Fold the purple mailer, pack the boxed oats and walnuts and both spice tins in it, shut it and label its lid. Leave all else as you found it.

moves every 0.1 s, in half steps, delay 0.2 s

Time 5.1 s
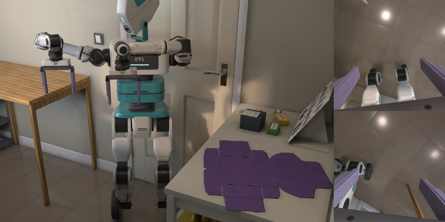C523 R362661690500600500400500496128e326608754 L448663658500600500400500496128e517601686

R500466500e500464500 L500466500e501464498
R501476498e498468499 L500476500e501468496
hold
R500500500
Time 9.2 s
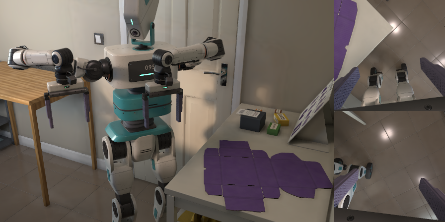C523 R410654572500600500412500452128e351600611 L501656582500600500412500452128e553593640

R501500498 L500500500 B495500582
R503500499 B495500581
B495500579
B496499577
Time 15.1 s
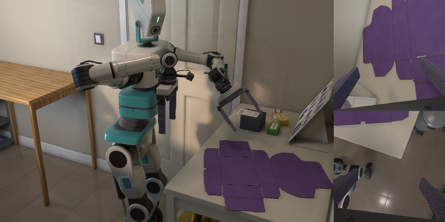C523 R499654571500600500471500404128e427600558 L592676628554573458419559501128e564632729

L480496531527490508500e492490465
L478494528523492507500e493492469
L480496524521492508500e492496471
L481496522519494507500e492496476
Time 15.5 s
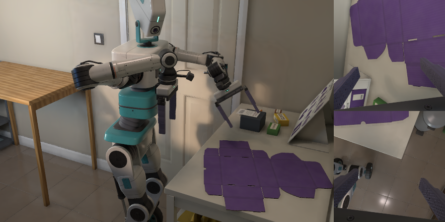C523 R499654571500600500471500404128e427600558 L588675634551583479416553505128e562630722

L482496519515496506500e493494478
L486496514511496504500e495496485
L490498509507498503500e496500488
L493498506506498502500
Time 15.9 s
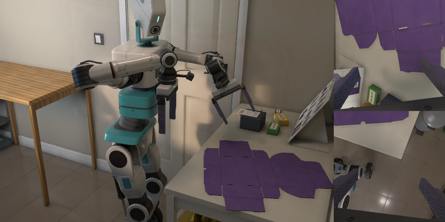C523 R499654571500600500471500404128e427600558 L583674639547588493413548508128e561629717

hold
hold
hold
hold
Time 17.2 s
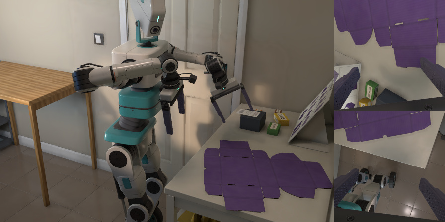C523 R512655583516595526461531413128e427604557 L583674640547588496412547508128e561629716

R582468555551532479500e502520494
R588458549555536479500
R596446535560540478500
R602436518566546480500
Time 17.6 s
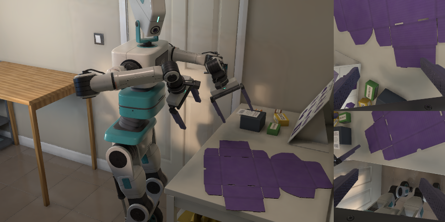C523 R529649595539575553451566443128e428609556 L583674640547588496412547508128e561629716

R605430496570552484500
R607430468572556487500
R605438440574560492500
R602452415577562495500
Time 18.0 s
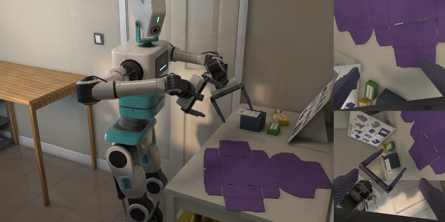C523 R554633593573533560451586512128e430614554 L583674640547588496412547508128e561629716

R595472387577566500500
R583496365577568506500
R570520353578568509500
R557538348580570510500
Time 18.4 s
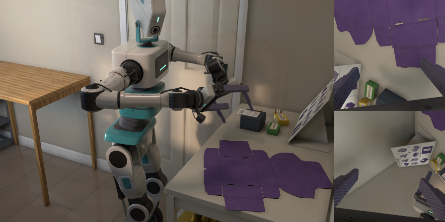C523 R572628572593509535468563570128e434620553 L583674640547588496412547508128e561629716

R546548353584568511500
R538542373586562510500
R535532404585552507500
R531532437581544508500
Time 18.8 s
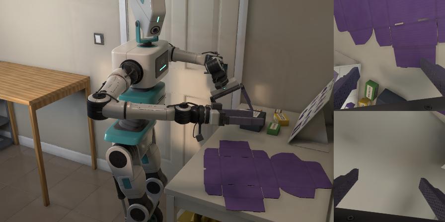C523 R582637541599508491509505599128e441627552 L583674640547588496412547508128e561629716

R529534464576536508500
R527538487573530511500e550506498
R521546502570526514500e548500499
R511550511566524519500e539496500
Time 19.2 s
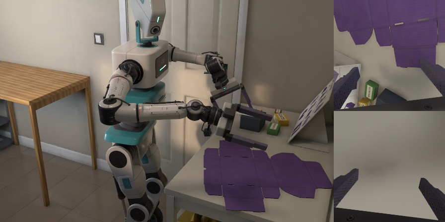C523 R589645532593527473537451579128e451631551 L583674640547588496412547508128e561629716

R498560516562522524500e536498501
R484560513554522525500e530492501
R473562509549522528500e523488500
R464558505545520528500e517488500
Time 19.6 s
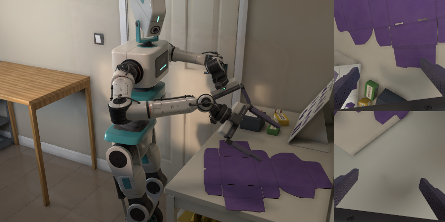C523 R589658535581554477558430542128e459630551 L583674640547588496412547508128e561629716

R458552507540520529500e511484500
R458544507535518526500e511486500
R460534508530516522500e511490500
R465526508525514518500e504490500
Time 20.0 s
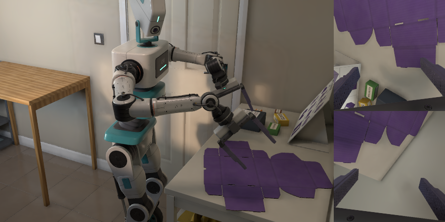C523 R579670536563577487578437507128e462627551 L583674640547588496412547508128e561629716

R472518506519510516500
R477512504515508512500
R485508505510504508500
R493504502505502504500
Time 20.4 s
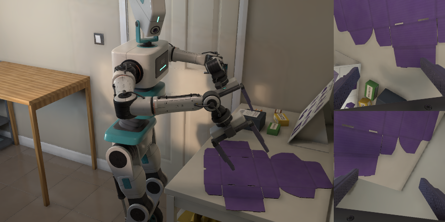C523 R574673538554584493584446494128e463625551 L583674640547588496412547508128e561629716

hold
hold
R502502501500500500465 L503502499500500500465
R504504500500500500460 L504504500500500500460
R504506500500500500460 L504506500500500500460
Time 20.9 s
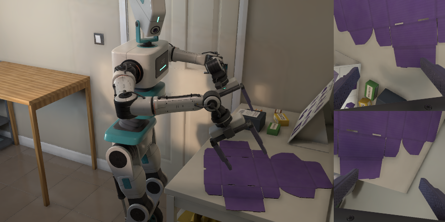C523 R573674538553585495585447492128e463625551 L583674640547588496412547508128e561629716

R504504500500500500460 L504506500500500500460
R504504500500500500460 L504504500500500500460
R507506498500500500460 L506506500500500500460
R516516498498500499460 L517516500500500500460
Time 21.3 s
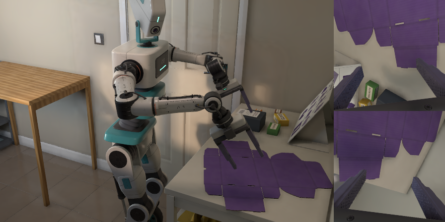C523 R574675538553585495585447491078e464626552 L584675640547588496412547508090e561630716

R529530498498500499460 L529530496500500500460
R551552496500500500472 L552552494500500500460
R569572493 L569570493500502500478
R578580492e581526529 L578580492
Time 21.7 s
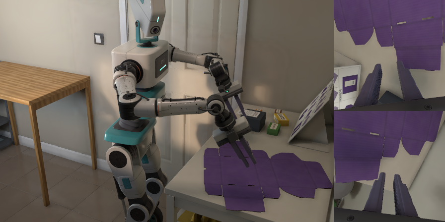C523 R579680538553585495584447492000e471628553 L589680639547588496412547508012e560632717

R573574494 L571574493
R545544496 L545546496499500497500
hold
hold
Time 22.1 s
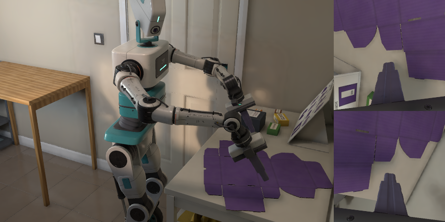C523 R595697536552585495585448492000e487634559 L605697638546589496412546509000e559638715

hold
hold
hold
R504536500 L503536499
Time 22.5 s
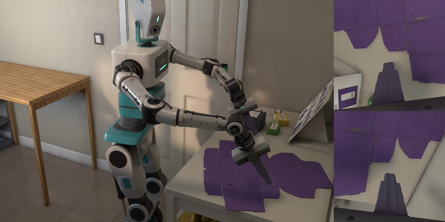C523 R595696536553585495584447492000e487634559 L605697638547588495412547509000e559638715

R507572498 L507572498
R507582498 L507582498
R505568498 L505566498
R500548500 L500548500
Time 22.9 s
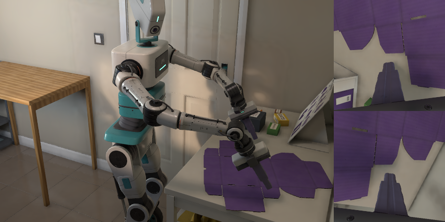C523 R596706536552585495585447492000e490639562 L606707638547588496412547509000e556644714

R500530500 L500532500
R500514500 L498514499
hold
hold
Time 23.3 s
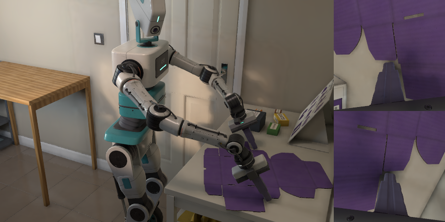C523 R596715536553585495584447492000e491642564 L606715638547588495412548509000e555647713

R491504501 L491508501
R480504501 L482508502
R469504503 L473508504501502503500
R461504506499504502500e460488476 L468508505500504504500
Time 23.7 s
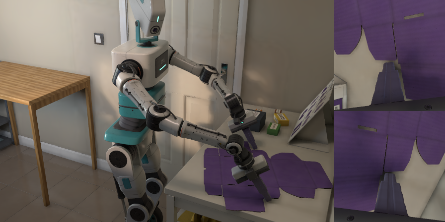C523 R595715536553584495584446492000e489642562 L606715638548588495413548509000e555647714

R456504509499506502500 L469508507500506504500e508500518
R451506511502506501500 L469508509501506503500
R445506515502506501500 L469508514501506503500
R439506519501506503500 L466508517501508503500
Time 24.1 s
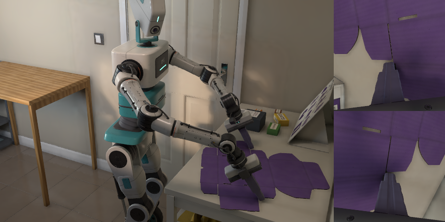C523 R586715538554584492583446489000e478640557 L600715639548587493413548512000e557648717

R435508524501508503500 L464508520501508503500
R432508525501508503500 L463508522503508503500
R432508527500508504500 L465508523503510503500
R433510530502508505500 L465508525503510503500
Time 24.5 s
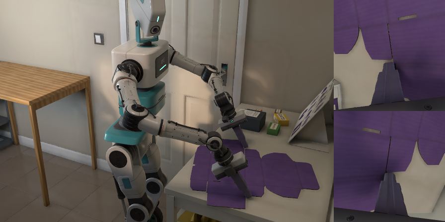C523 R573715542554583489582445484000e465637553 L593715642548587490414549517000e558649724

R434510532502508505500 L464510527503508503500
R434510532502508505500 L466510527503508503500
R433510534501508503500 L465508529503508503500
R434510537500508504500 L465508529503508503500
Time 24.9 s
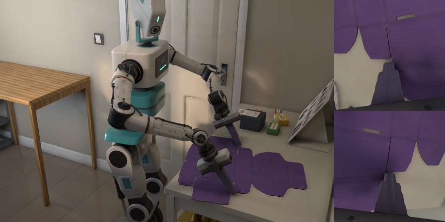C523 R560715548553584486581445478000e453634551 L586715647547587487416549523000e559650731

R434512537502508505500 L465508529503508503500
R436512537503508503500 L467508530501508503500
R442510533502508505500 L470508527501508503500e504496527
R451510528502506505500 L476508523503506503500e504496519
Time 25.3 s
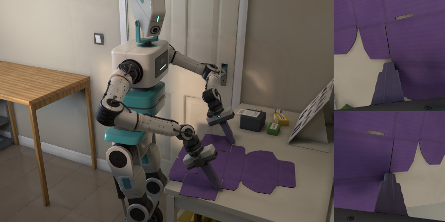C523 R548714555552584483579445474000e444630552 L580715652546588484417548528000e560651738

R462510522501504503500 L479508520503504503500
R469510518 L483506517504504501500
R480510514 L489506511504502501500
R490504505503502503500 L497500507
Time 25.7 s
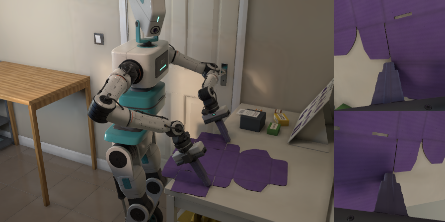C523 R539714560551584481578445471000e439628552 L575715656545588482418548531000e561650741

R497468501 L501466503
R503434499 L506432500
R504444500 L505444498
hold
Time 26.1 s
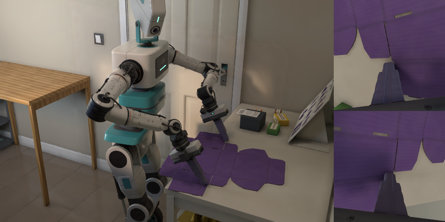C523 R538710561550584481579446469000e437625552 L575710656544588483418547532000e562647741

R503500499
L500500500
hold
hold
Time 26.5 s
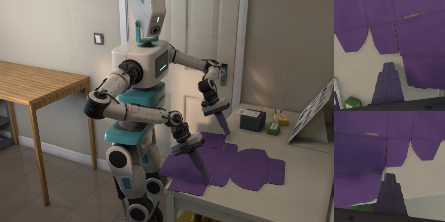C523 R538705561550585481579447469000e436625552 L575705656544588483418547532000e562646741

R527518487500494500500 L508518495500494500500
R545534477500490500500 L513534488500490500500
R532540483 L508540490
R508536495498498499500 L501538498500498500500
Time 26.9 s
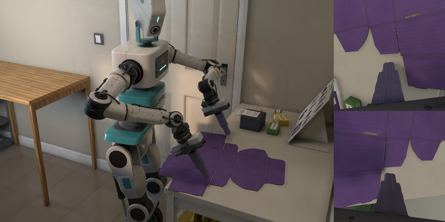C523 R542707559550585483580447472000e440628552 L576708656544588484417547530000e561648739

R497528501 L497530503
R496522500500500500500 L496522500
R492514503 L493512502
R483504506 L488506504500502500500
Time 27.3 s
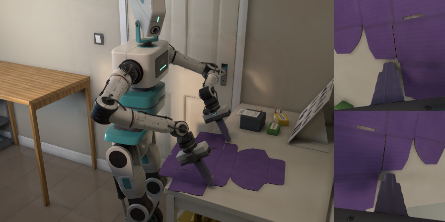C523 R544715557551585483580447473000e443630552 L577715655545588485416547528000e560651738

R466504510499506502500 L482506502499506502500
R455504511501510503500 L482506502501510503500
R467504507 L485506501
R487498501 L491498501
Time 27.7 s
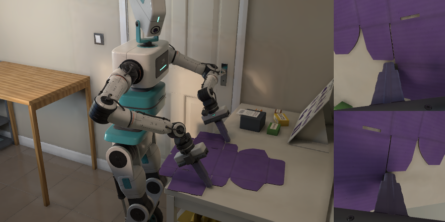C523 R540715559551584481579446472000e439628552 L575715655545588483418548530000e560651740

R498464499 L500464500e509476499
R505430498 L507430498e513462499
R505444498 L503446499e510470497
R502482501 L500482500
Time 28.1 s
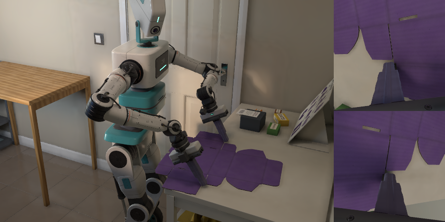C523 R537710559550585481579447470000e436625552 L575710655544588483418547532000e562647740

hold
hold
B499500500
B490500500
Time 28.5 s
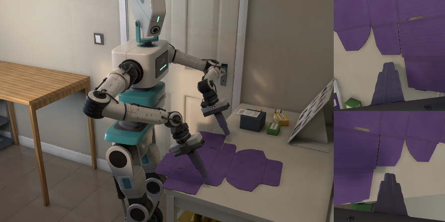C523 R538705559550585481579447470000e436624553 L575705655544588483418547532000e562645739

B476500500
B462500500
B455500500
B457500500
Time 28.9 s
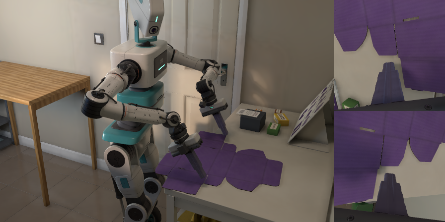C523 R532706561549585482580447470000e427624555 L569706657544588483418547532000e553645742

B469500500
B486500500
hold
hold
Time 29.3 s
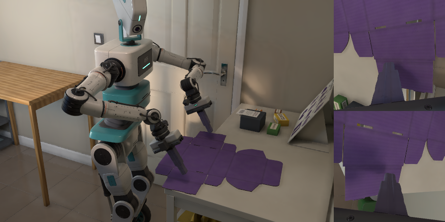C523 R515705566550585481579447470000e413624559 L552705662544588483418547532000e540645746

hold
hold
hold
hold
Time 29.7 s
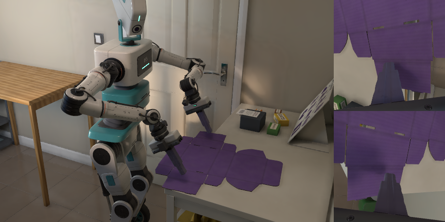C523 R516705566550585481579447470000e414624559 L553705661544588483418547532000e541645746

R528466487509506510500 L479502515487508495514
R555430479515510521500 L457502533473516492528
R567414481520510525500 L450502541469518492500
R567414483520510525500 L451502539469518492529
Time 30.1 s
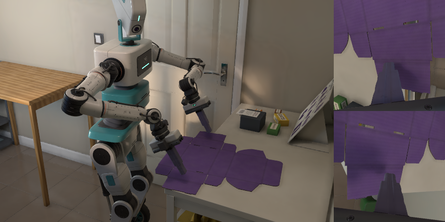C523 R520700563545588484581452465000e421627558 L550705663545586476420551532001e540647756

R566416480520510525500 L450502536469518490500
R562420479518510524500 L450502534469518490507
R550436483514508518500 L461512528472518485500
R535454488509506514500 L474522518475514475500
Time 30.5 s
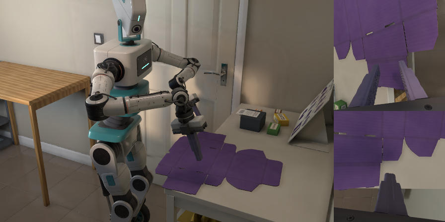C523 R535681560526596496585475454000e447629559 L539706672546574450429564529048e532652779

R521472489505506508500 L484528509477512470500
R514484492502504505500 L494530504479510466500
L498530499478508462500e452544518
L501526492480506458495
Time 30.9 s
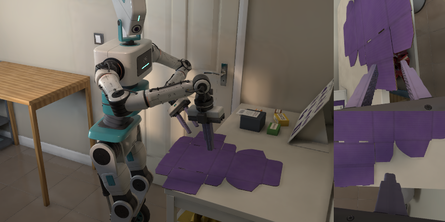C523 R542672558516599503585488449000e459626563 L533711676551554433445580522048e519661792

L502518479479508453500
L502508467478508451490
L497502452481508456500
L493498440484508464491e497544437
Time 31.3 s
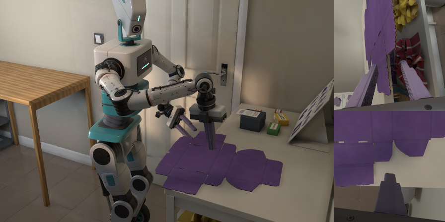C523 R542672557516599503585488448000e460626563 L534716673560524424475596510048e511672789

L489496429490504477500e501538430
L485498421495502490497
L484500419
L486500420501500498497
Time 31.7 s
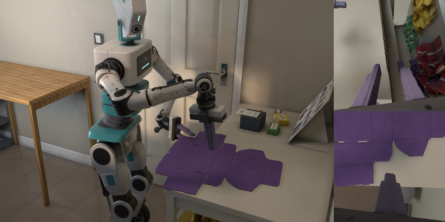C523 R542672557516599503585488448000e460626563 L532716659560502420498600500033e510681774

L484500421
L484500425501500498470
L490498453e498510456
Re498496499 L497500486500500500500
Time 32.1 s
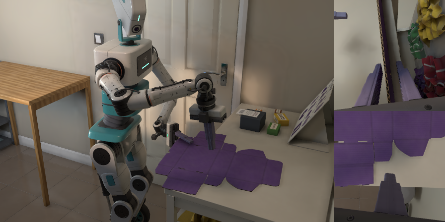C523 R542672557516599503585488448000e460626563 L528716641560500420499600500020e507687759

hold
hold
hold
hold
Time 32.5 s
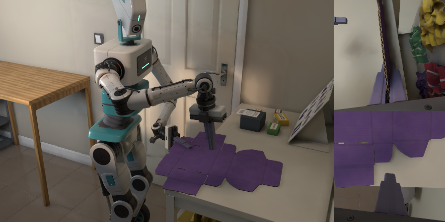C523 R542672557516599503585488448000e459626563 L528716637560500420500600500003e508687757

L506474500509500521500
L511448500516500541500
L510440495517500545500e544468513
L511448494516500543500e552462494
L514454492516500543500e555456485
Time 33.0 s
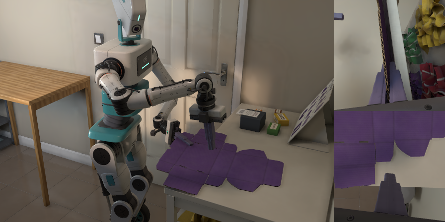C523 R542672557516599503585488448000e459626563 L529709637558518421481598508003e513683761

L516456491516500543500
L519460490517500545500
L523462492518500548500
L523464490520502548500
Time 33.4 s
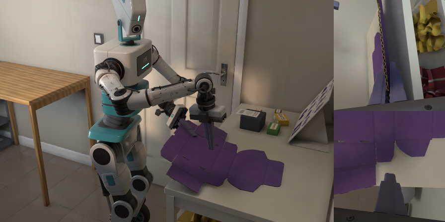C523 R542672557516599503585488448000e459626563 L533696635548546425450584519003e525672756

L526468489519500550500
L526470489519500550500
L526472489520500553500
L526476489520500553500
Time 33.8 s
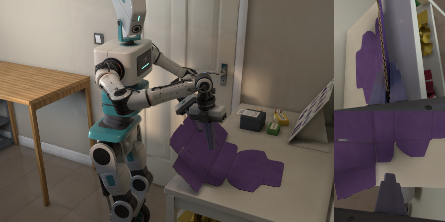C523 R542672557516599503585488448000e459626563 L539689633531566432428563528003e535658750

L524480488520498553500
L523486490520498553500
L521490491520498553500
L518498492518498552500
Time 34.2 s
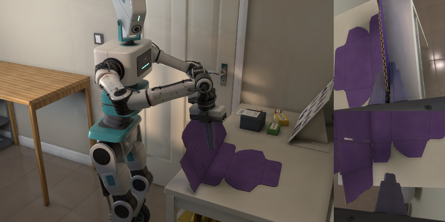C523 R542672557516599502585488448000e459626563 L546683630504582443411528535004e539647740

L514502492518498552500
L511508494517498545500
L508512497515498538500
L504510500511498528500
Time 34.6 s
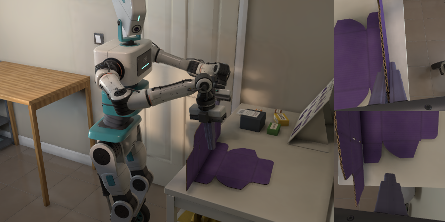C523 R542672557516599502585488448000e459626563 L550681629472584454408489536003e537640724

hold
L500502500497498492500
R500498500 L497498503490500477500
L493496506485500466500e523528573
